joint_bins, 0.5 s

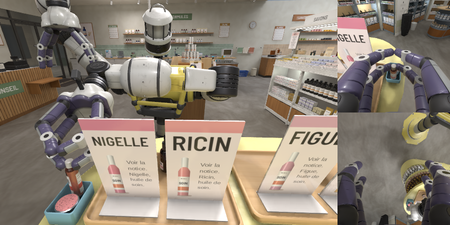R joints 158 38 -116 93 -39 108 120, 492 -320 303, 0 0 -100, -36 93 0, 202, tips 29 -117 235, 29 116 235, -29 116 235, -29 -116 235. L joints 109 10 -91 88 -140 96 0, 935 56 145, 88 29 -39, 31 -95 -1, 0, tips 29 13 231, 29 -11 230, -29 -18 234, -29 18 234. Torso joints 485. Camera 1172 372 378, -89 -24 -38, -26 97 -1

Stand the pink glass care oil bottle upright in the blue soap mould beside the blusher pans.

128 128 128 128 128 128 128 255 128 128 128 128 128 128 128 128 128 128 128 128 126 128 127 130 126 128 130 0 128 114 122 128 147 118 128 146 118 128 110 118 128
